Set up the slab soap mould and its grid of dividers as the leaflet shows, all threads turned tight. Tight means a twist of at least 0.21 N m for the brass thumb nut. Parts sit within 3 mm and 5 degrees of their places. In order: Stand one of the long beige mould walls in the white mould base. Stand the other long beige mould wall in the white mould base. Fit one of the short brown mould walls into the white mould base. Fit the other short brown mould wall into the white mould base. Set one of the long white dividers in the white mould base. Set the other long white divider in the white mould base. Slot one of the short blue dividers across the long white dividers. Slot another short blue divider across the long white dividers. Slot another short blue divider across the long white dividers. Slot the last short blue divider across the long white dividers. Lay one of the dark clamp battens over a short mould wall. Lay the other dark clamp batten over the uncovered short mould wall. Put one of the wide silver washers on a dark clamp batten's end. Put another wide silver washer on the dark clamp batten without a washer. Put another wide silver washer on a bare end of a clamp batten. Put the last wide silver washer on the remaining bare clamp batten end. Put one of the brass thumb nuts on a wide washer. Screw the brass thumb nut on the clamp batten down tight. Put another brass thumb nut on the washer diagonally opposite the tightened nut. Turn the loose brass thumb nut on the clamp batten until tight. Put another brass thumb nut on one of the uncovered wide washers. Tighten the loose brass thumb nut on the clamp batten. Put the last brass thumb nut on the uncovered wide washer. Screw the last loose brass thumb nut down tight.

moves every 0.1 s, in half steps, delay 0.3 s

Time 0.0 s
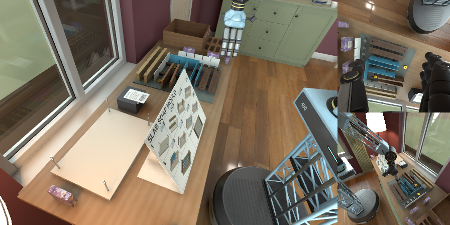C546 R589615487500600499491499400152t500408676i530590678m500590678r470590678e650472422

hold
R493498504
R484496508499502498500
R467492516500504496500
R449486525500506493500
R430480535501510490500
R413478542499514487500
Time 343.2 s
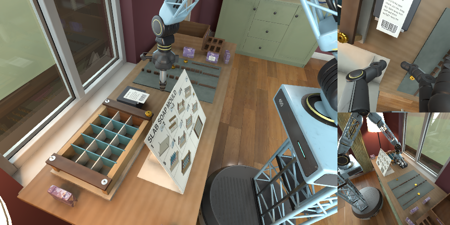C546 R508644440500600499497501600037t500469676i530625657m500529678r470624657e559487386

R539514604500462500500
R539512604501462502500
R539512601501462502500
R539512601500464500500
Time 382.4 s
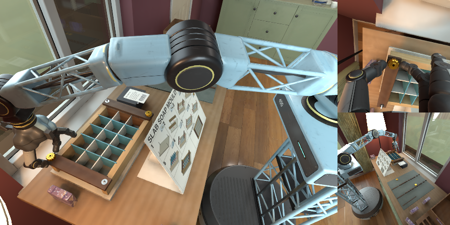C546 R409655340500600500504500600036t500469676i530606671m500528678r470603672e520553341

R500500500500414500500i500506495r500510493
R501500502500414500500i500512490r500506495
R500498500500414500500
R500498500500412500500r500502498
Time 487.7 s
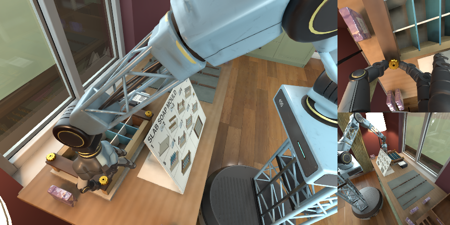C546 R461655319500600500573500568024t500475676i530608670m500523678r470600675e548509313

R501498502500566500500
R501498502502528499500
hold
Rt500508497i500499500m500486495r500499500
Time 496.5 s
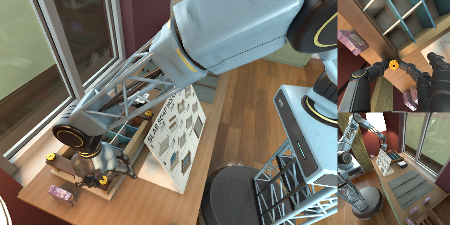C546 R460655319500600500596500529024t500476676i530595676m500522678r470595676e549511306

hold
hold
R502500499500494500500t500509497m500485495
R502500499499484498500t500504499m500494498
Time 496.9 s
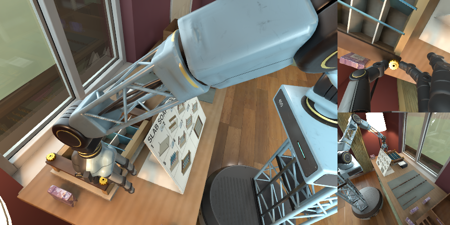C546 R460655319500600500600500499024t500476676i530595676m500522678r470595676e550513302

R502500499499452498500t500499500m500501500
R502500499500418500500
R502500499500400500500t500499500
R500500500500396500500m500501500
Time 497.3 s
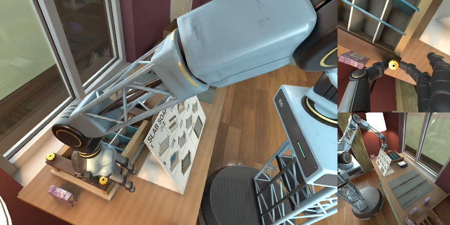C546 R460655319500600500599500513025t500475676i530595676m500523678r470595676e550513304

R499500503500396500500t500498500m500502500
R501500502500396500500t500496500m500504500
R500498500500396500500
R500498500500398500500i500511494r500511494
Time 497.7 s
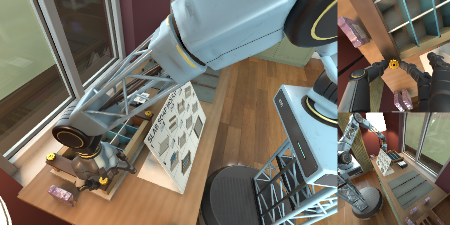C546 R460655319500600500564500576029t500473676i530595676m500526678r470595676e547509314

R500500500500398500500i500517491r500519489
R501500502500398500500i500517490r500520488
R500498500500396500500i500516489r500518488
R500498500500396500500i500513490
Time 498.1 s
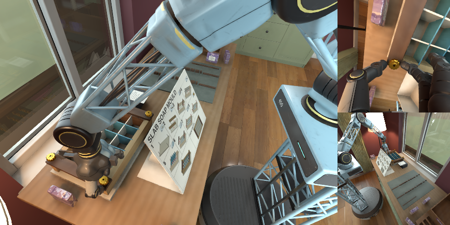C546 R460655319500600500495500600035t500470676i530604672m500529678r470604671e545506323

R501500502500394500500i500510492r500507494
R501500502500394500500i500506495r500503497
R499500503499394498500e485502561
R500500500499394498500
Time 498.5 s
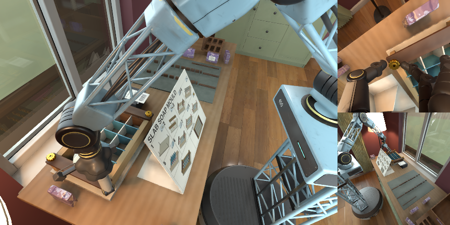C546 R461655319500600501427499568036t500470676i530621660m500529678r470622659e543505333

R498500501500396500500i500501499
R500500500500398500500
R501500502500398500500
R501500502500398500500
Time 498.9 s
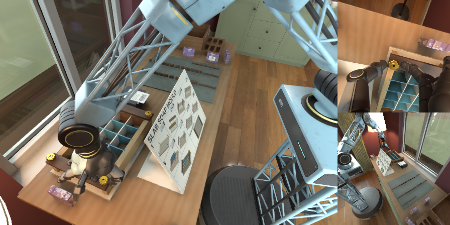C546 R460655319500600500400500507036t500470676i530624657m500529678r470624657e541505342

R501498502500398500500
R500498500500398500500
R498500501502398499500
R500502500502398499500e489522551
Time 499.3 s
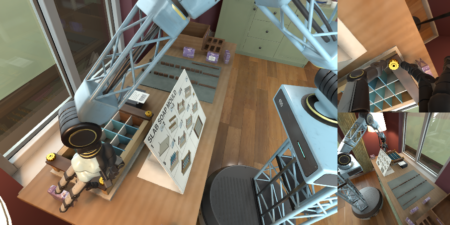C546 R461654319500600500429500430036t500470676i530625657m500529678r470624657e538507355

R500500500500400500500
R501500502500402500500
R500500500500402500500
R502502499500402500500
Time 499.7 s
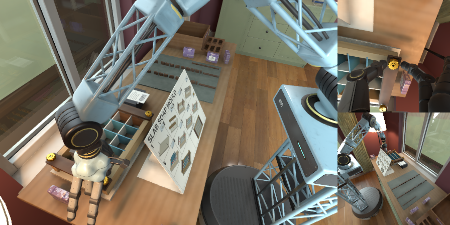C546 R460655319500600501495501400036t500470676i530625657m500529678r470624657e536511365

R500500500500404500500
R501500502500404500500
R500500500502406499500
R500502500502406499500
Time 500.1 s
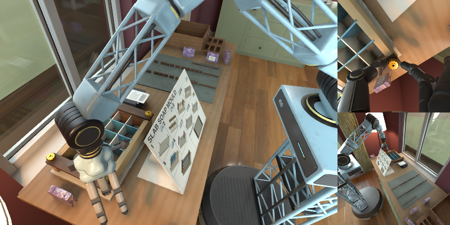C546 R461655319500600500562500421036t500470676i530625657m500529678r470624657e534515374

R500500500500406500500e490540553
R500500500500408500500e486566579
R499502503500412500500e484588591
R498502501500418500500e488576568
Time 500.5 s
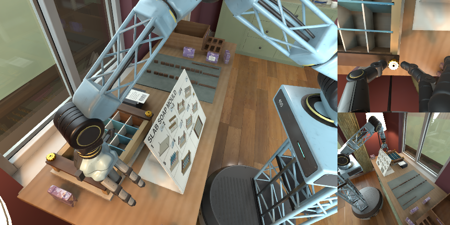C546 R461655319500600501598500479036t500470676i530625657m500529678r470624657e533521383

R500500500500446500500
R502498499500478500500
hold
hold
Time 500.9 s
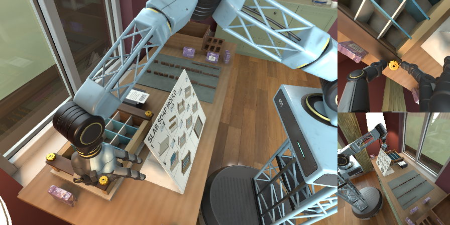C546 R460655319500600500594500534036t500470676i530625657m500529678r470624657e530535396

hold
hold
R500500500500504500500t500504500m500496500
R500500500500512500500t500505500m500494500
R500500500500540500500t500505500
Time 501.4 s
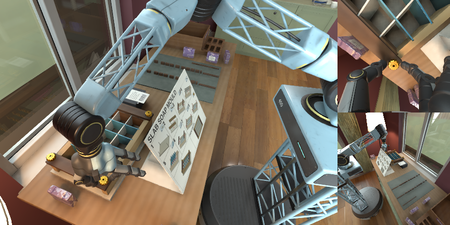C546 R460655319500600500593500536036t500470676i530625657m500529678r470624657e530535396

R502500499500570500500t500505500m500494500e505460465
R502500499500586500500t500501500m500499500e512428432
R501498497500590500500t500505498i500498502m500493497r500499501e516416412
R500498500500594500500t500509497i500494505m500487495r500493506
